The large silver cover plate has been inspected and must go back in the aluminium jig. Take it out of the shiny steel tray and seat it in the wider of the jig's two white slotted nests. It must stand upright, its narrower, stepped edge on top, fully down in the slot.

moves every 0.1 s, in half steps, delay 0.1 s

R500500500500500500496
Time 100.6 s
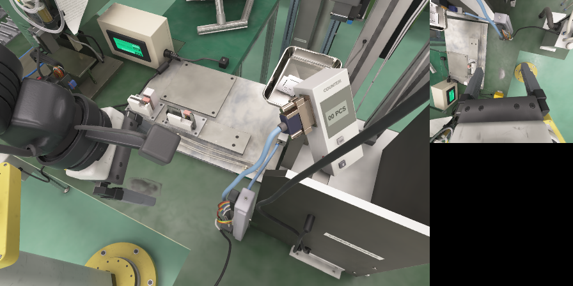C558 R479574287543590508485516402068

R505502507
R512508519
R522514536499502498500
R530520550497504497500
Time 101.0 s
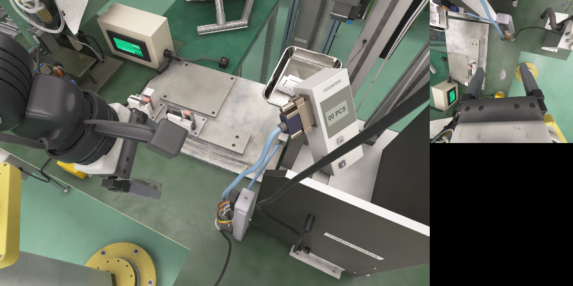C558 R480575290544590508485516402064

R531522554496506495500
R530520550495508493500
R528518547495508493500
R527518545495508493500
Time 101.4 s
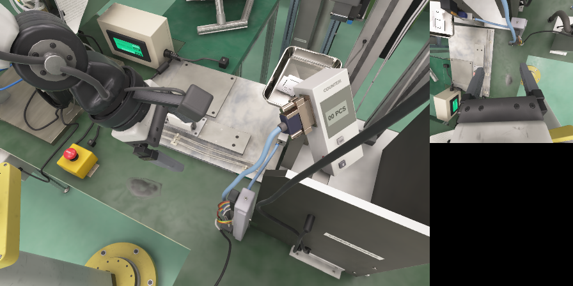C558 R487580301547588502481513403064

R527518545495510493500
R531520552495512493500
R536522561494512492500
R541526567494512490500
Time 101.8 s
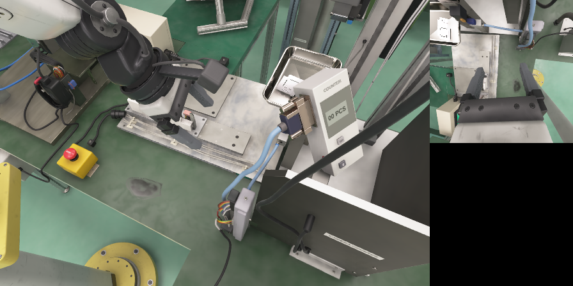C558 R493584312551586495475509404064

R547530576491514489500
R551534581490516487500
R555536581490518487500
R558534582490518487500
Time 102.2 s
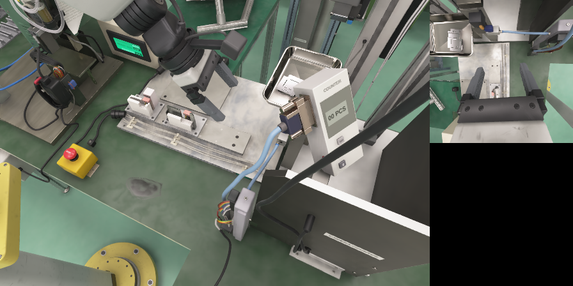C558 R504591329557580483465505406064

R558534582490516487500
R558536577490516487500
R561536574489516489500
R563536569491514489500
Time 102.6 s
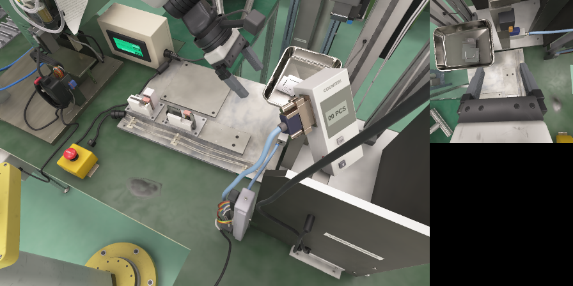C558 R516599346561573469454502411064

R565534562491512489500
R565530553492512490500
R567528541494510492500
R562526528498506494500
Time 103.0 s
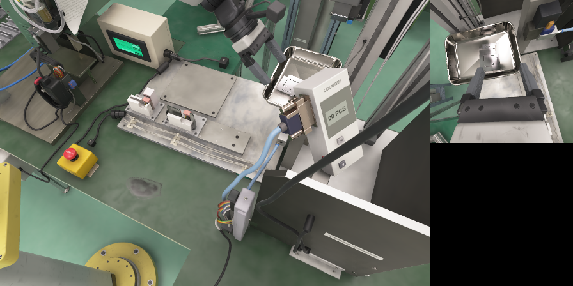C558 R530606358563566459445500416064

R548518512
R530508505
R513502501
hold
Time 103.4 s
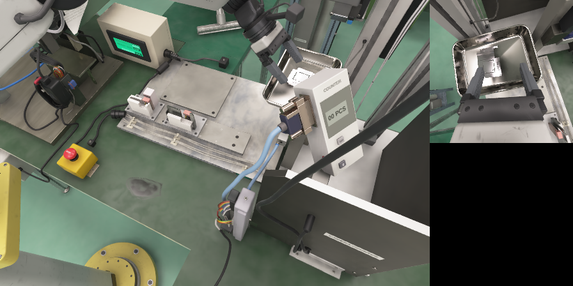C558 R539609361563565457444500417064

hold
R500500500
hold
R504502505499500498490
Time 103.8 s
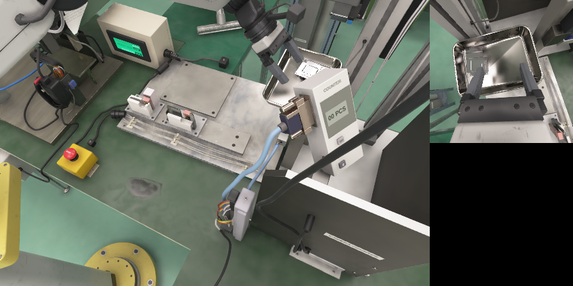C558 R539609361563565457444500417064

R509506511
R517512525500496500500
R529520538500494500500
R531526539500494500500
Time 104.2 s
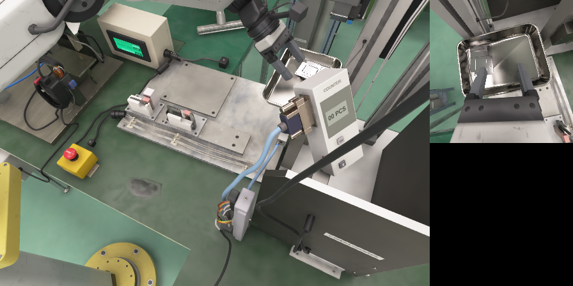C558 R542611365564564458445500416054

R524530531500494500500
R515526520
R508522510500498500500
R504516505
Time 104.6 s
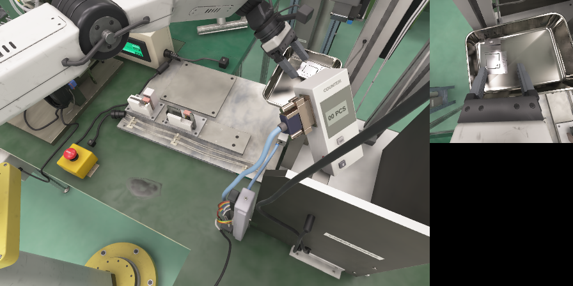C558 R546616370565564460448500415054

R501510502
R500506500
hold
hold
R499498498
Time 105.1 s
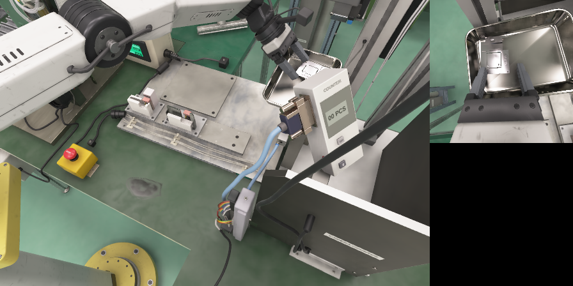C558 R547618371566564460448500415054

R502492499498498501503
R510488504500490500503
R515494509500484500500
R511502506500488500500
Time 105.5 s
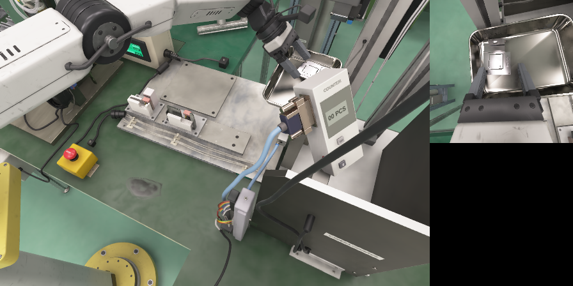C558 R548616371567564463452500412057

R505512502500494500500
R503512501
R503508501
R500504500
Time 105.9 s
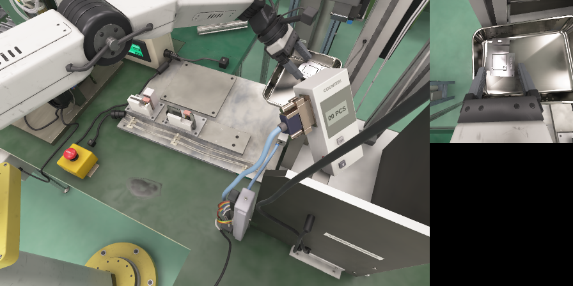C558 R550618372569564466456500410057

hold
hold
R500500500500500500497
hold
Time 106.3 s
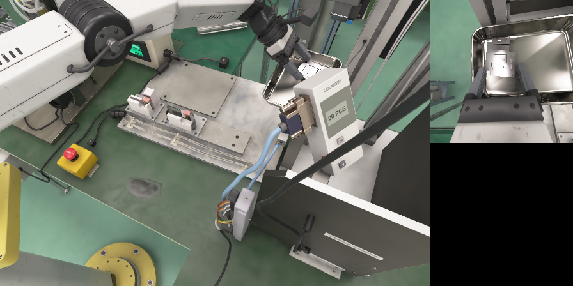C558 R549619372569564466456500410057

R500500500500500500497
hold
R500500500500500500497
hold
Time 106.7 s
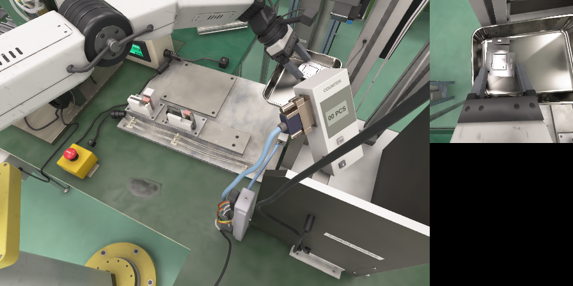C558 R549619372569564466456500410048

R500500500500500500497
hold
R500500500500500500497
hold
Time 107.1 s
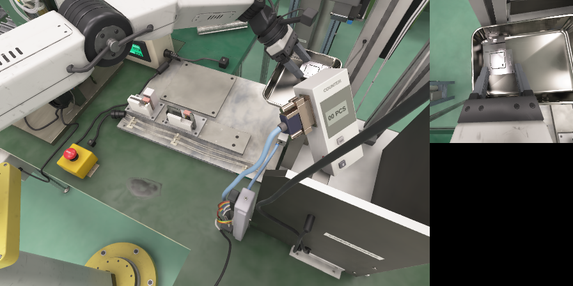C558 R549619372569564466456500410046

R500500500500500500497
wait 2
R500486500
R496472500
R483458501
R465452499
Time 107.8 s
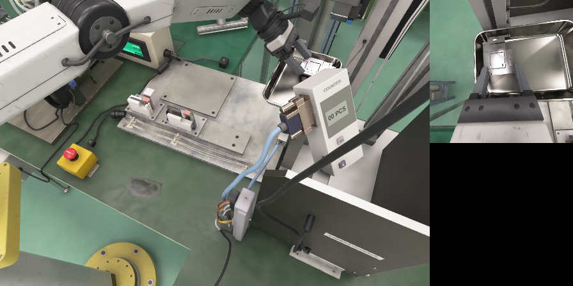C558 R549615372569564466456500410045

R444462500
R423480497
R407494495501502502500
R396498496500504500500
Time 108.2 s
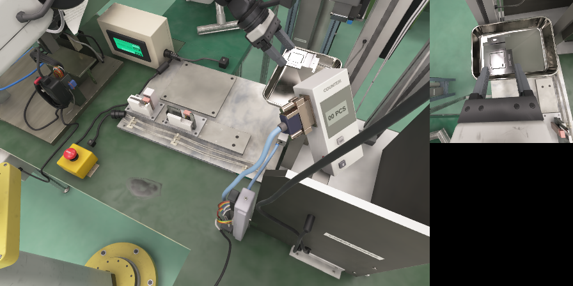C558 R535608372569564466456500410045

R393504493498506501500
R394510486498506501500
R398518473500506500500
R403526460500506500500
